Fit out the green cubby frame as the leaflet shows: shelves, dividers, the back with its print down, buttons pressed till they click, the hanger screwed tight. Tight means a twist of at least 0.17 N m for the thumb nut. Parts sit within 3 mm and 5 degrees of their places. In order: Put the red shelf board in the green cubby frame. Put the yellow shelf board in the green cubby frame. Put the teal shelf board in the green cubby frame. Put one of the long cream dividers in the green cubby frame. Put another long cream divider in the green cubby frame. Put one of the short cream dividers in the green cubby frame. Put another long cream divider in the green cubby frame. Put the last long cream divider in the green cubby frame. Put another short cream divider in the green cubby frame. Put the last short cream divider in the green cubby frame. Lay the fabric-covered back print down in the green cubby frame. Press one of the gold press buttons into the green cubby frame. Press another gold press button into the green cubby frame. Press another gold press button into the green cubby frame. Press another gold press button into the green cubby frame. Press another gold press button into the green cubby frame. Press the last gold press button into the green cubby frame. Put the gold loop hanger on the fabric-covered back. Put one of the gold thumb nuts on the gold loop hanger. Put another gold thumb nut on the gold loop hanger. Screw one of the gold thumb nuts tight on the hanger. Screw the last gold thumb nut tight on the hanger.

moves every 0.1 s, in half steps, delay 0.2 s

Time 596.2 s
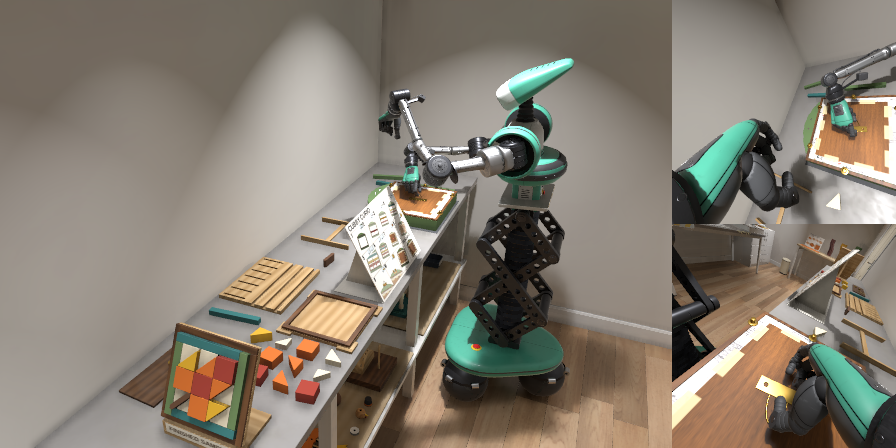C525 R601751853528596490467500405020t517522607i517572608m506543575r490540566l479539559e674709890 L564672809508600499530497405020t517478606i517428608m506456574r490460566l479461560e596677730

R539398521508528507500 L547584555501522493500
R540396523505528506500 L547582555502522490500
R540396523505526506500 L544584554502522490500
R537396522505526506500 L542584555501522493500
R539398521507526505500 L542584555501524493500
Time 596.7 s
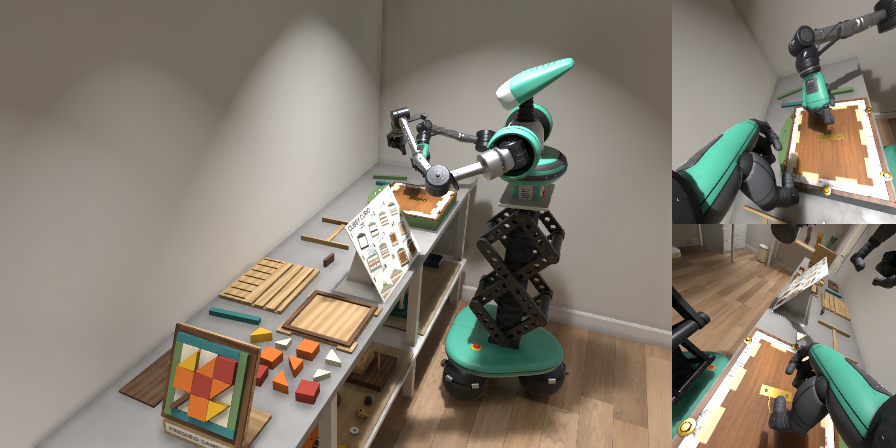C525 R609725858520598491449502414020t517522607i517572608m506543575r490540566l479539559e685703901 L576694823515599498510496401020t517478606i517428608m506456574r490460566l479461560e598689734

R539398521507526505500 L544584554501524493500
R539396521507526505500 L545584556502522490500
R539396521506526508500 L545584556502522490500
R539398521506526508500e525450524 L544584554501522493500
R537398522507526505500 L544584554501522493500
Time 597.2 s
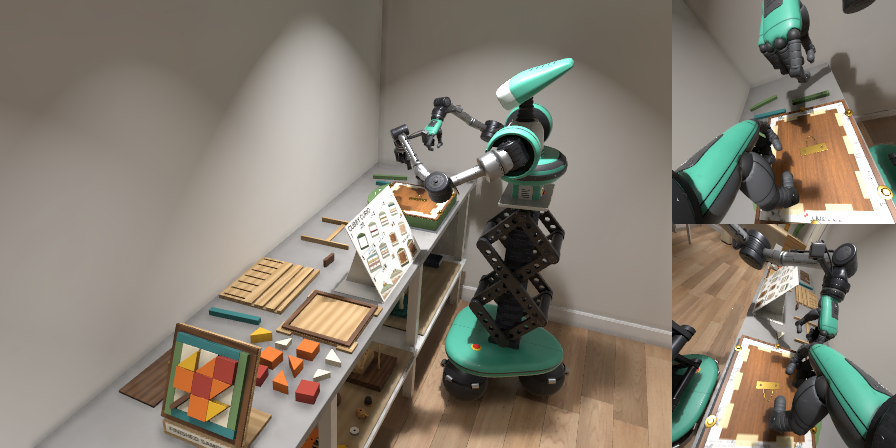C525 R618698863511599493430503428020t517522607i517572608m506543575r490540566l479539559e694694909 L587716837522597495490497401020t517478606i517428608m506456574r490460566l479461560e601699743

R537396522507526505500 L544584554503526492500
R537398522507524505500 L542584551502526490500
R536400520507524505500 L534582542501518493500
R534408519505522506500 L523574529501508497500
R527430514504518505500 L513558514
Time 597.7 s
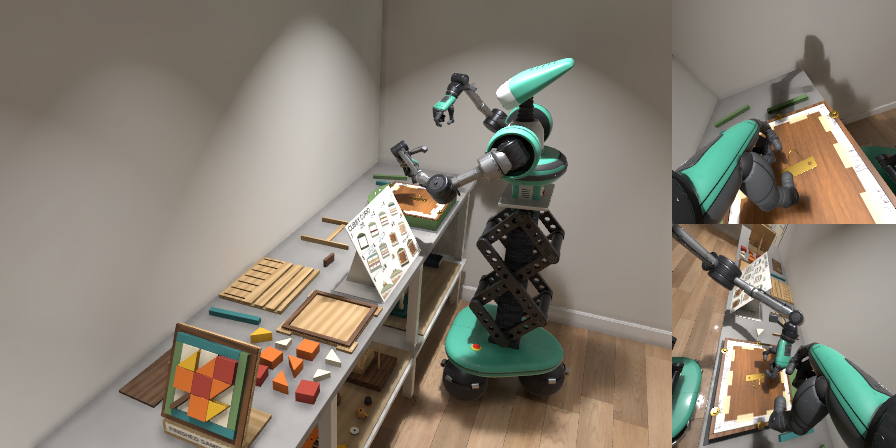C525 R628672869503600497416501446020t517522607i517572608m506543575r490540566l479539559e699682914 L598737850528596490468499405020t517478606i517428608m506456574r490460566l479461560e606706756

R517454507504512503500 L504538505
R508478503 L501518502
L500506500
hold
hold
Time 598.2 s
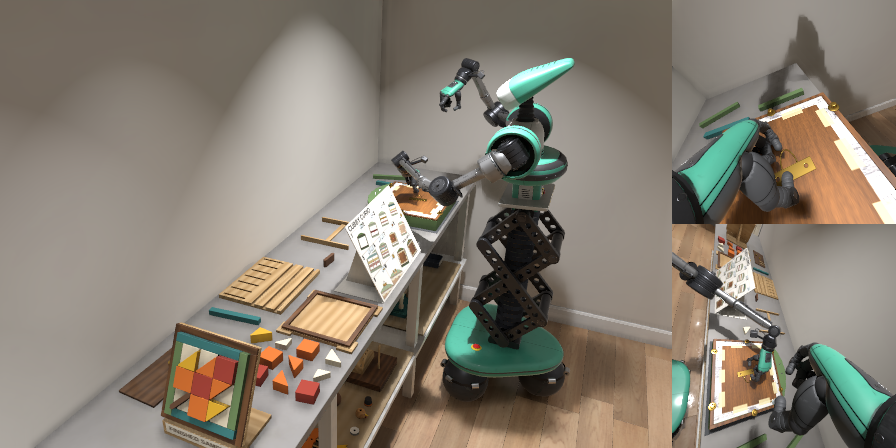C525 R633659872500600500410500456020t517522607i517572608m506543575r490540566l479539559e698674915 L601748853528595490466500406020t517478606i517428608m506456574r490460566l479461560e610710760

hold
L501510497
L500520496500498500500
L500532496500496500500
L500536496
L501538497
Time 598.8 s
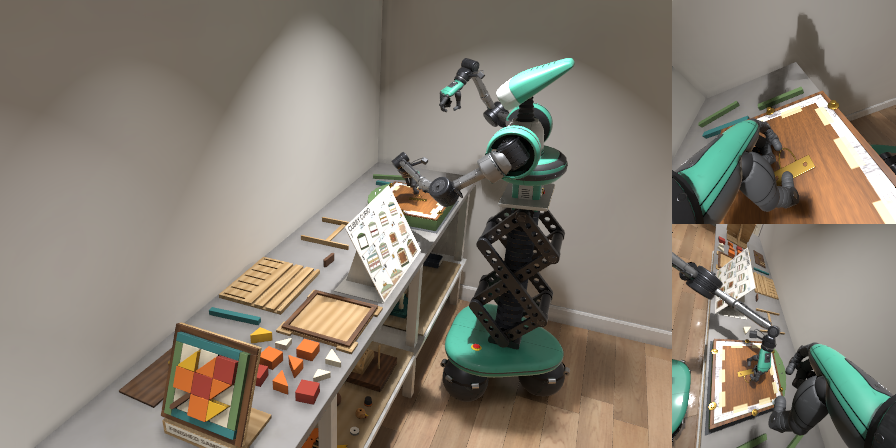C525 R632659872500600500410500456020t517522607i517572608m506543575r490540566l479539559e698674915 L601750853528595490467500406020t517478606i517428608m506456574r490460566l479461560e610711760

L499530498
L500522500
L500514500
hold
L500502500
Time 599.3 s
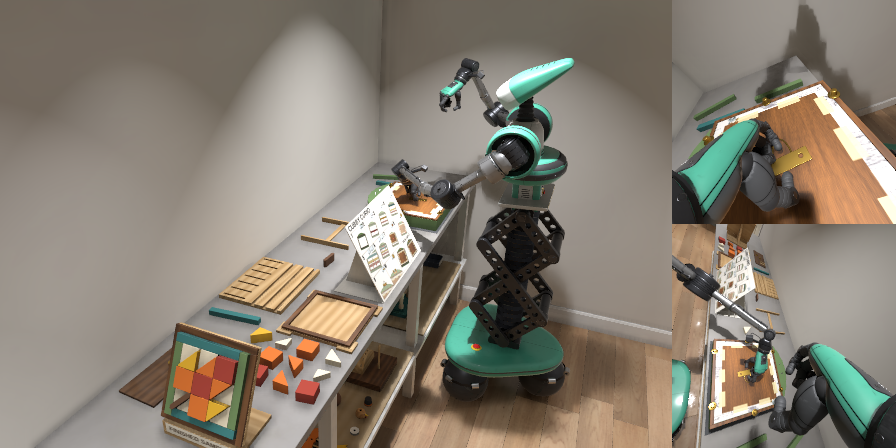C525 R632659872500600500410500456020t517522607i517572608m506543575r490540566l479539559e698674915 L601758852528596490468500405020t517478606i517428608m506456574r490460566l479461560e612713759

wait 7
L500500500
hold
hold
L502500499
hold
hold
hold
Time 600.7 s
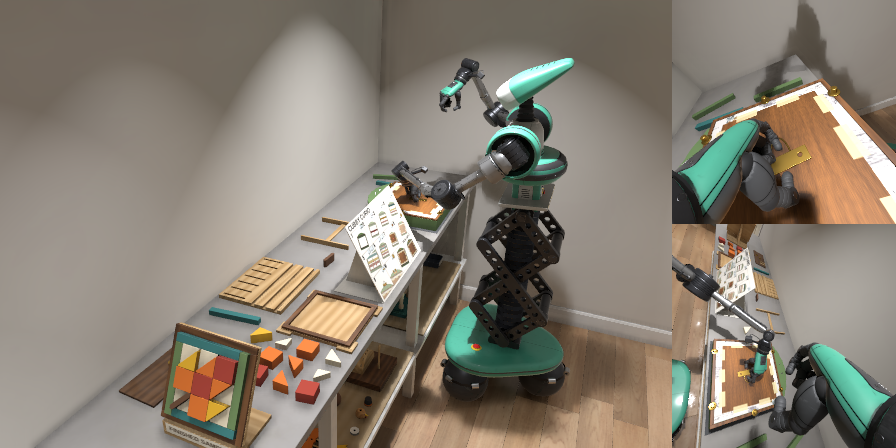C525 R632659872500600500410500456020t517522607i517572608m506543575r490540566l479539559e698674915 L601759852528596491468500405020t517478606i517428608m506456574r490460566l479461560e613713760

hold
L500500500
hold
L500500500
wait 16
L500502500
hold
hold
hold
L500500500t500495500i500505500
hold
Li500505500
Li500505500
Lt500499500i500505500
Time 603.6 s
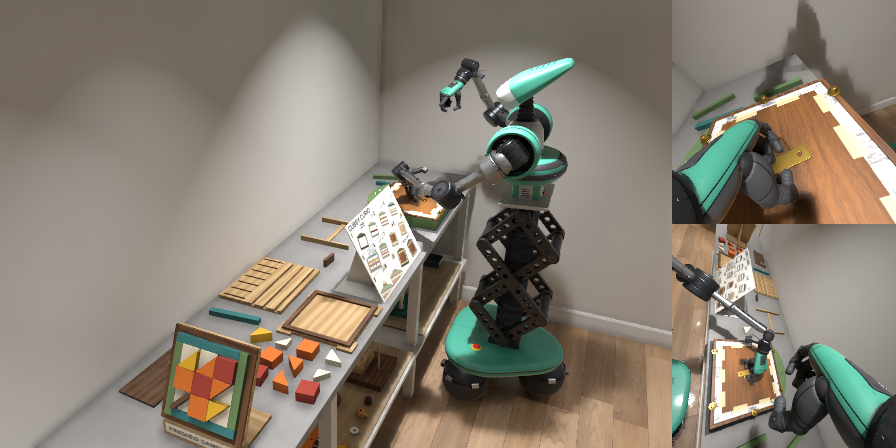C525 R632659872500600500410500456020t517522607i517572608m506543575r490540566l479539559e698674915 L601760852528596490468500405014t517474606i517433608m506456574r490460566l479461560e613713760

Lt500498500i500505500
Lt500497500i500500499
Lt500499500i500501499
Lt500498499i500503498m500500499r500500499l500500499
Lt500498499i501505499m500500497r500500497l501500497
hold
Li501506498m500500497r500500497l501500497
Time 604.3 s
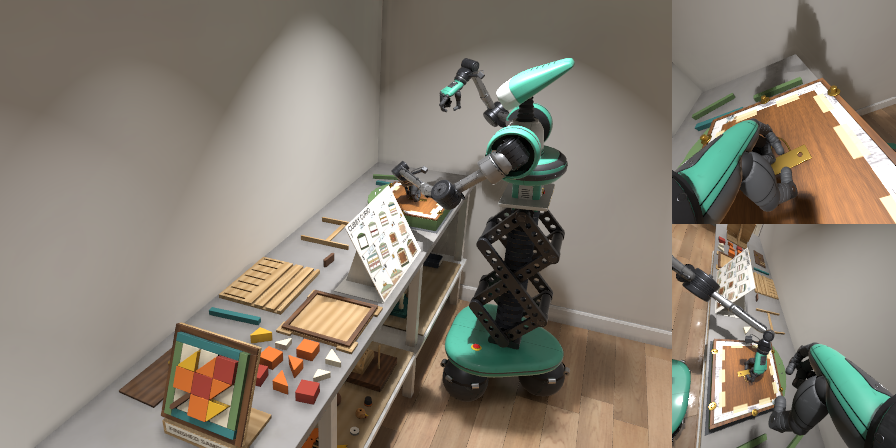C525 R632659872500600500410500456020t517522607i517572608m506543575r490540566l479539559e698674915 L601760852528596490468500405010t517471606i518437608m506456574r490460566l478461559e613713760

Lt500497498i501505498m500500497r500500497
Lm500500497r500500497l500500498
hold
Lm500500497r500500497l500499498
hold
L500500500
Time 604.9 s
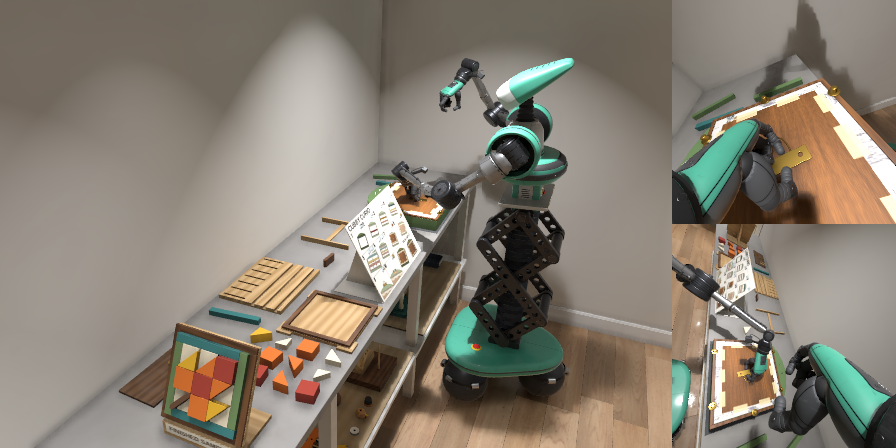C525 R632659872500600500410500456020t517522607i517572608m506543575r490540566l479539559e698674915 L601760852528596491468500405010t518471607i518437608m506456568r490460561l479461555e613713760

L500498500m500499498r500499499l500499499
L502494499
L502488499
L500482500r500499499l500500499
L500472500
L500462500
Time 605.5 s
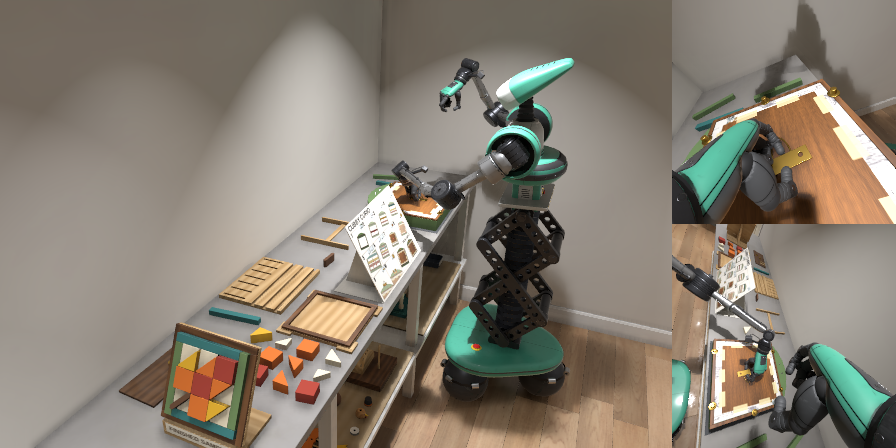C525 R632659872500600500410500456020t517522607i517572608m506543575r490540566l479539559e698674915 L601759852528596490468500405010t518471607i518437608m506455565r490459558l478459553e612713759

L495454503
L486452507500498500500
L482466509500490500500
L480484510500480500500
L479492508500474500500
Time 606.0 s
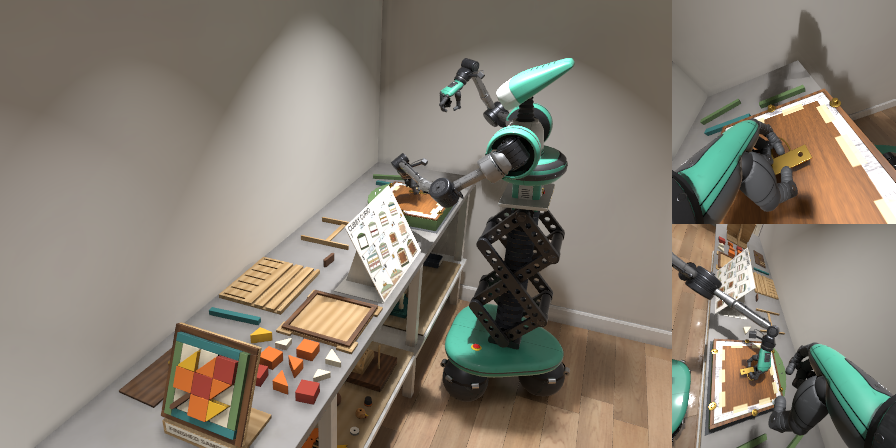C525 R632659872500600500410500456020t517522607i517572608m506543575r490540566l479539559e698674915 L600749853528596491469500405010t518471607i518437608m506455565r490458557l478459552e610711760

L479494508500472500500
L472496511500470500500t499499498i500504498l501500501
L463498516500464500500t499499499m500501502r499500501
L456496519500462500500r500500502l501501502
L456496519501460502500t500499499m500500502r500500502
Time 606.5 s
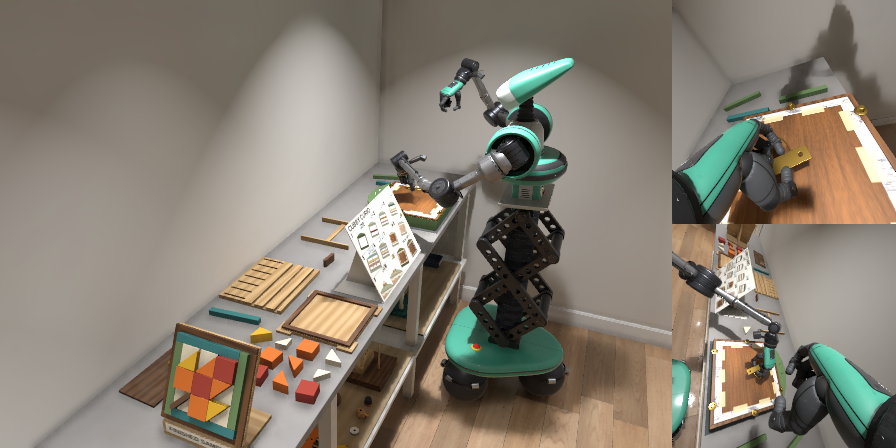C525 R632659872500600500410500456020t517522607i517572608m506543575r490540566l479539559e698674915 L594747856529596497490500401010t518471607i518437608m506455565r490458557l478459552e610711758

L457496521501460502500m500500502
L458498518501460502500m500500501
L459496520500462500500t500498498
L458496518500462500500i501505498m500500499r500500499
L459496520501460502500t500497498m500500498l500499499
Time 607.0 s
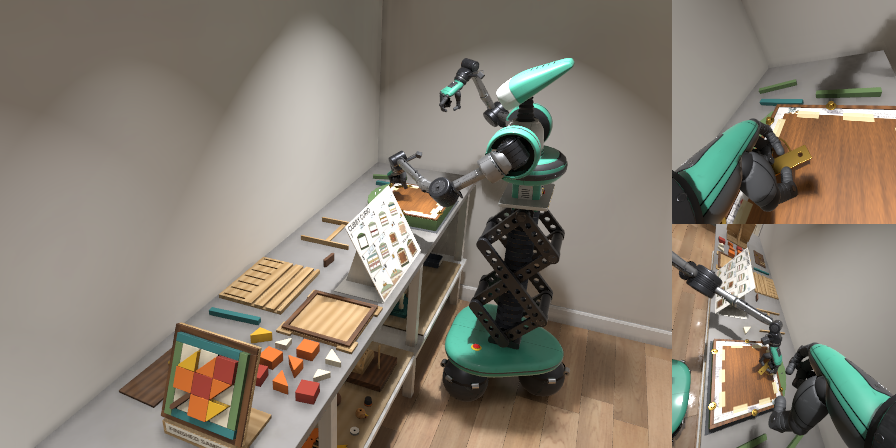C525 R632659872500600500410500456020t517522607i517572608m506543575r490540566l479539559e698674915 L583746861529596507524500403010t518471607i518437608m506456568r490459560l479460554e610710759

L459498520501460502500r500499498
L459498520501462502500m500499498l500499499
L458498518500462500500
L459496520500460500500
L459496520499460503500
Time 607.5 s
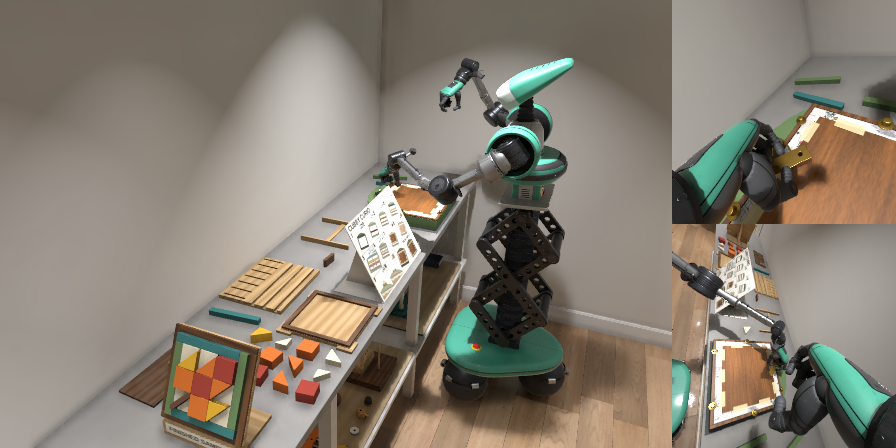C525 R632659872500600500410500456020t517522607i517572608m506543575r490540566l479539559e698674915 L572746866524596516555500417010t518471606i518436609m506456565r490458558l479459553e610709762

L459496520499460503500e500484527
L460498519501462502500
L468498518500468500500
L479502512500472500500
L482502509498476501500
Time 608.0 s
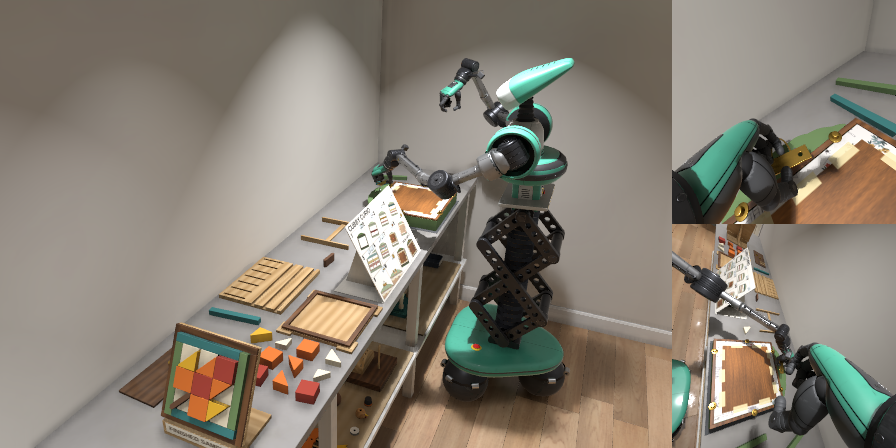C525 R632659872500600500410500456020t517522607i517572608m506543575r490540566l479539559e698674915 L561745871517596524580500440010t518471606i518436609m506455565r490458558l479459553e610706769

L483506506499478503500
L484516508501486502500
L487532506
L494532505
L498526501
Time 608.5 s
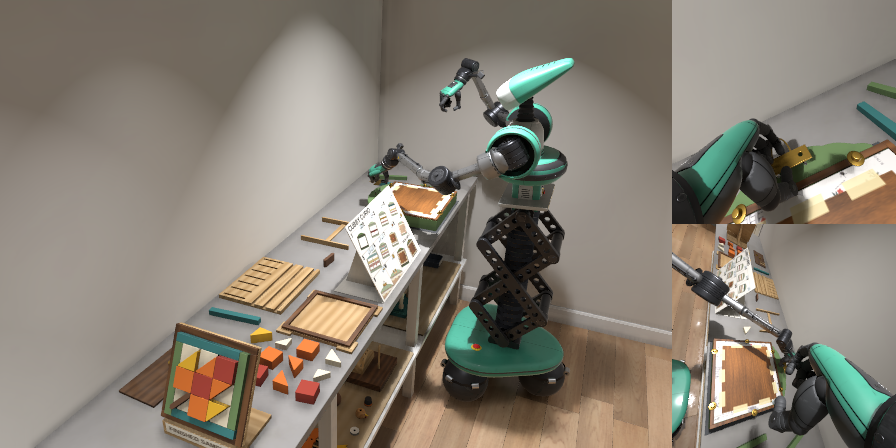C525 R632659872500600500410500456020t517522607i517572608m506543575r490540566l479539559e698674915 L555747874512596526590500457010t518471606i518436609m506455565r490458558l479459553e612704775

L500514500
hold
hold
hold
hold
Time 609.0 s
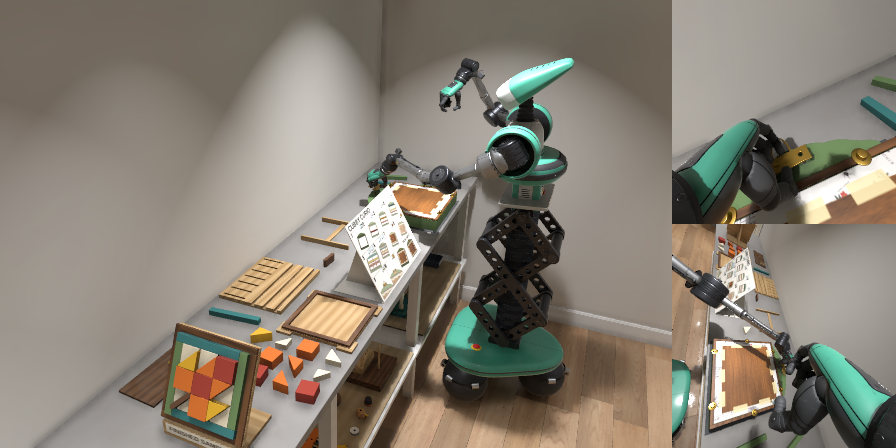C525 R632659872500600500410500456020t517522607i517572608m506543575r490540566l479539559e698674915 L554752875512596527590501457010t518471606i518436609m506455565r490458558l479459553e613704776

L501504497504502498500
L503510496508504498500t499498498l500500499
L503514496510506497500
L501510497510506497500
L501508497
L499504498
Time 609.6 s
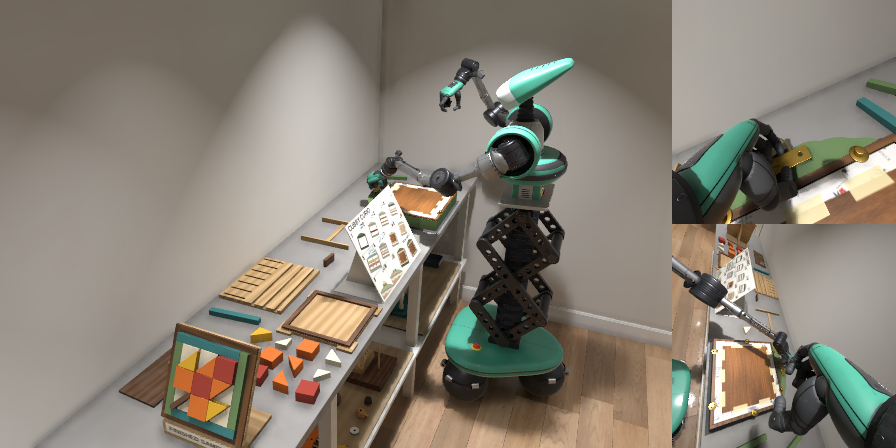C525 R632659872500600500410500456020t517522607i517572608m506543575r490540566l479539559e698674915 L555754874514594531589502455010t518471606i518436609m506455565r490458558l478459552e613706775

L501504502t499499499
L500506500t499500499i501504498m500501501r499500501l500500501
L500506500m500501502l501501502
L500508500t499499499m500501502r500501502
L502510499m500500502
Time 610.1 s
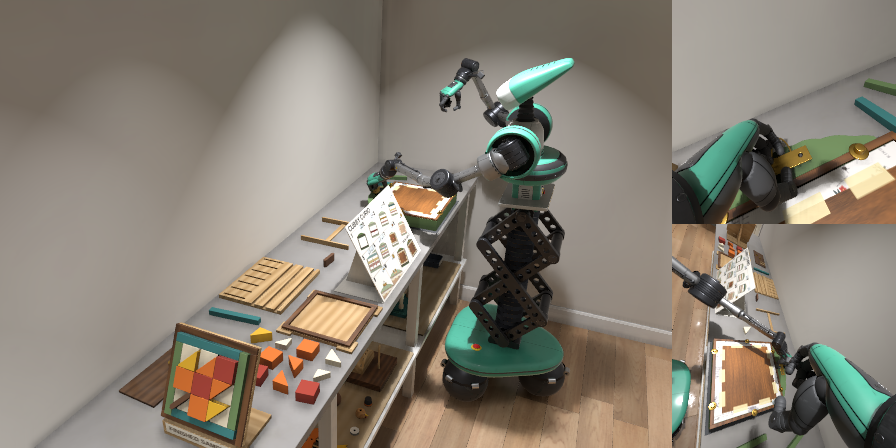C525 R632659872500600500410500456020t517522607i517572608m506543575r490540566l479539559e698674915 L555756874515593532589502454010t517472606i518437608m506456565r490458558l478459552e613707774

L502512499
L499510498
hold
hold
Lt500498499i500504499
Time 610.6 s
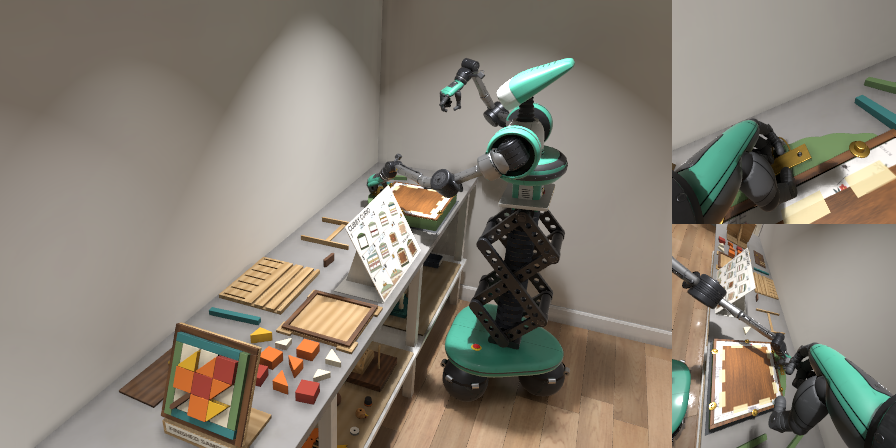C525 R633659872500600500410500456020t517522607i517572608m506543575r490540566l479539559e698674915 L555758874515593533589502454010t517472606i518437608m506456568r490459560l479460554e614707774

Lm500500499
L499504498500500500500t500497499i501505499r500499499
L499500498i501505498m500500498r500499498l500499499
L499496498
L500492500m500500498
L500488500
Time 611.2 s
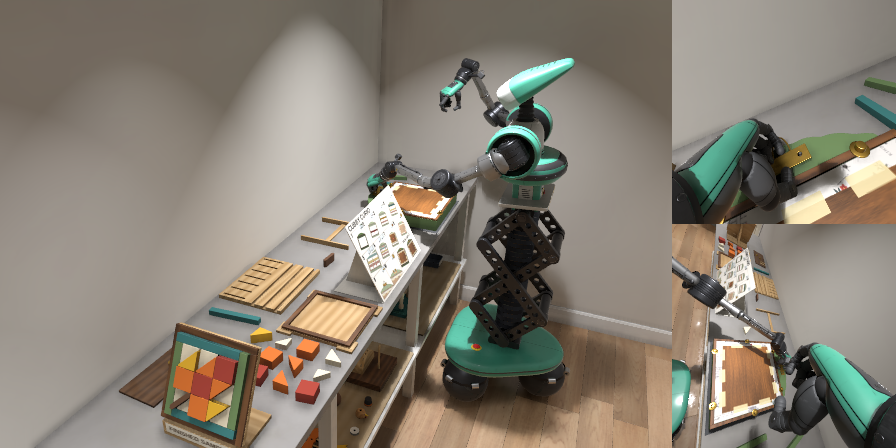C525 R633659872500600500410500456020t517522607i517572608m506543575r490540566l479539559e698674915 L555758874515593533589502454010t517471607i518437608m506456566r490458559l479459553e614707774

L500486500
L499490498
L500494500
hold
hold
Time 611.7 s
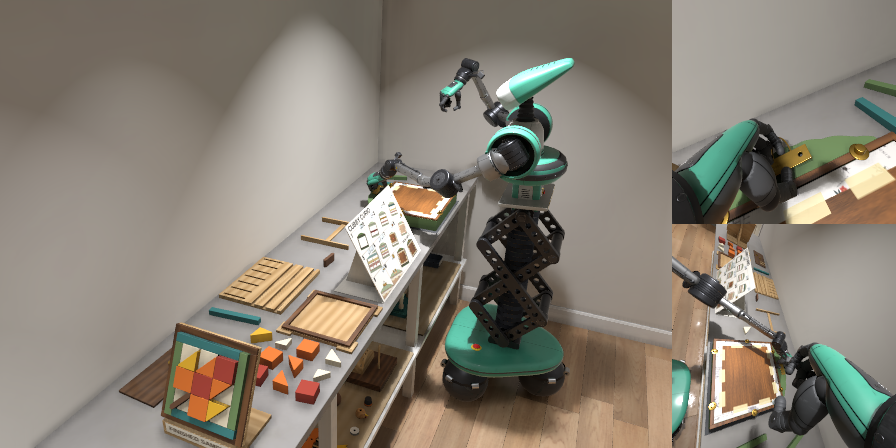C525 R632659872500600500410500456020t517522607i517572608m506543575r490540566l479539559e698674915 L555755874515593533589502454010t517471607i518437608m506456564r490458558l479459553e613707774

L503498501495500503500
L503496501488498503500
L501494502487496504500
L499494503487496504500
L502496504484496503500e497476521
